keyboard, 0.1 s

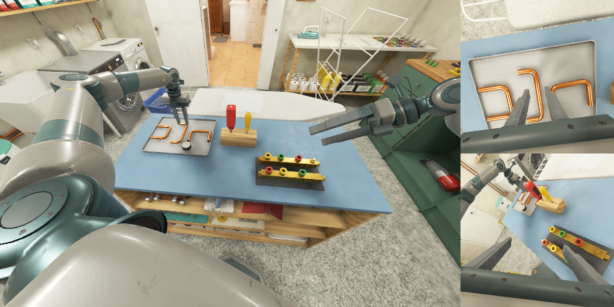R 294 345 368, -73 65 22, 69 66 31, 128. L -273 554 710, 0 100 0, 100 0 -10, 38. Base. Head 28 49. Camera 621, 0 76 65, 100 0 0

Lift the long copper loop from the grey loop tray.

R> a13 r2 w7 k3 e2
